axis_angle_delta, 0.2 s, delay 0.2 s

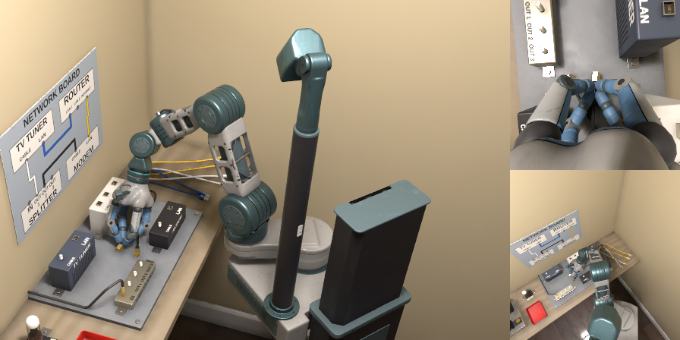R 348 393 38, -28 39 -88, 94 -8 -33, 8, tips 0 -14 157, 14 0 157, 0 13 156, -13 0 157. Base. Camera -910 912 1312, 64 -47 -61, -55 -83 7

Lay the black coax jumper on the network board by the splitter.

position: 0.0 0.0 0.0; rotation: 0.85 -0.49 0.20 0.2; gripper: 1.2; thumb: 0.0 -0.7 0.0; index: 0.7 0.0 0.0; middle: 0.0 0.8 0.1; ring: -0.8 0.0 0.1
base: 0.0 0.0 0.0
